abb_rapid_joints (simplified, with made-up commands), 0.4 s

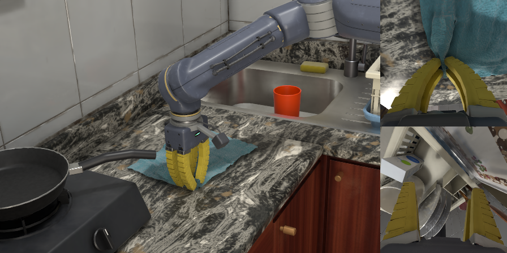R joints 98 12 -88 79 136 -118 108, 639 0 1134, 0 0 -100, -3 -100 0, 110. L joints 89 25 107 87 64 86 90, 339 770 921, -1 0 -100, 73 -69 -1, 4. Camera -749 882 1575, 90 -10 -43, -14 -99 -6
T_ROB_R: MoveAbsJ [97.8,12.4,-87.5,78.8,136.2,-117.5,107.9], v10, fine, tool0;
T_ROB_R: g_MoveTo 110.1;
T_ROB_L: MoveAbsJ [89.3,24.5,107.3,86.7,64.2,86.5,90.3], v10, fine, tool0;
T_ROB_L: g_MoveTo 3.6;

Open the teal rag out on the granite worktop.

T_ROB_L: MoveAbsJ [88.4,20.5,104.1,88.7,64.0,84.7,92.4], v50, fine, tool0;
T_ROB_L: g_MoveTo 5.6;
